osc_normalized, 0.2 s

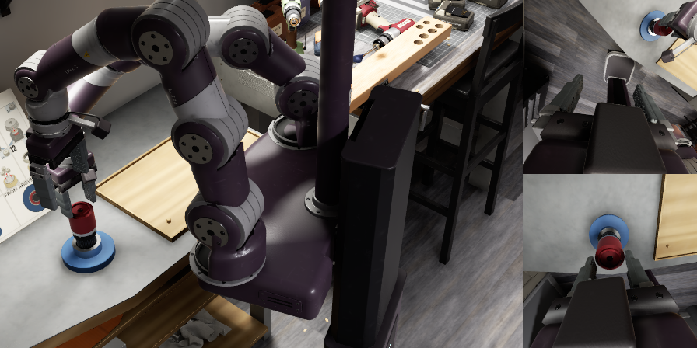R 499 0 157, -1 0 -100, -33 -94 0, 55. L 371 185 399, 0 0 -100, 0 -100 0, 94. Base. Camera -344 1052 1309, 28 -71 -64, -93 -36 -1

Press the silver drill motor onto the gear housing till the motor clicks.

[-0.019, -0.104, 0.088, 0.000, 0.000, 0.000, -0.16, 0.000, 0.000, 0.000, 0.000, 0.000, 0.000, -1.00, 0.000, 0.000, 0.000]
